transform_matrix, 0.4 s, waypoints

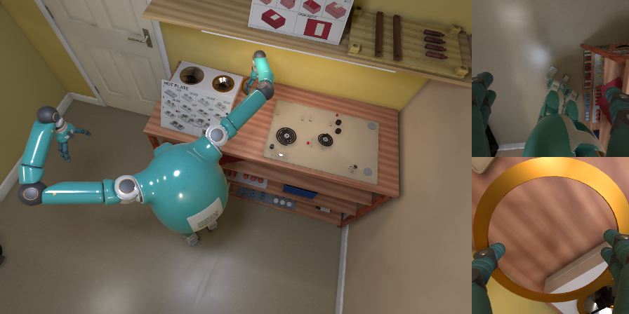R 308 -712 994, -1 0 -100, 0 100 0, 116, tips 0 -63 147, 12 70 147, -12 69 147. L 358 320 1198, 0 0 -100, 47 -88 0, 126, tips 0 75 145, 12 -74 147, -12 -74 147. Base. Camera -559 133 2313, 36 -30 -89, -59 -81 3
right matrix: -1.000 0.002 -0.007 0.308 0.003 1.000 -0.003 -0.712 0.007 -0.003 -1.000 0.994; gripper: 0.116; thumb: 0.000 -0.063 0.147; index: 0.012 0.070 0.147; middle: -0.012 0.069 0.147
left matrix: 0.880 0.474 0.000 0.358 0.474 -0.880 -0.002 0.320 -0.001 0.001 -1.000 1.198; gripper: 0.126; thumb: 0.000 0.075 0.145; index: 0.012 -0.074 0.147; middle: -0.012 -0.074 0.147
base: 0.000 0.000 0.000

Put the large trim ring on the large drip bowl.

right matrix: -0.999 0.039 -0.002 0.379 0.039 0.999 -0.002 -0.681 0.001 -0.002 -1.000 0.994; gripper: 0.126; thumb: 0.000 -0.081 0.141; index: 0.012 0.083 0.142; middle: -0.012 0.086 0.140
left matrix: 0.880 0.474 -0.002 0.358 0.474 -0.880 -0.002 0.320 -0.003 0.001 -1.000 1.198
